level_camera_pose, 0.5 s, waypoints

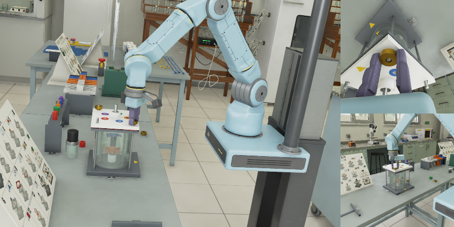R -76 438 1286, 0 100 0, -35 0 -94, 25. Base. Camera 1421, 4 29 96, 99 -12 0
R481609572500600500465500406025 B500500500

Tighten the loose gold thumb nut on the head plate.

R479609574500600499400500494017
